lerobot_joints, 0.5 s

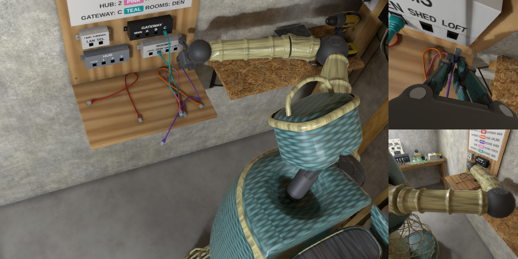R joints 93 40 81 107 56 73 79, 844 -125 993, 56 -5 -83, -10 -99 0, 12. Torso joints 690. Base. Camera -175 522 2260, 45 -35 -82, -46 -88 12
{"j1.pos": 92.6, "j2.pos": 40.5, "j3.pos": 80.7, "j4.pos": 106.8, "j5.pos": 55.8, "j6.pos": 73.3, "j7.pos": 79.5, "grip.pos": 10, "t1.pos": 689.9, "forward.pos": 0.0, "left.pos": 0.0, "turn_left.pos": 0.0}

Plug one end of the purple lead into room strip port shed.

{"j1.pos": 92.8, "j2.pos": 40.6, "j3.pos": 80.1, "j4.pos": 107.2, "j5.pos": 50.2, "j6.pos": 72.1, "j7.pos": 81.7, "grip.pos": 0, "t1.pos": 689.9, "forward.pos": 0.1, "left.pos": 0.0, "turn_left.pos": 0.0}
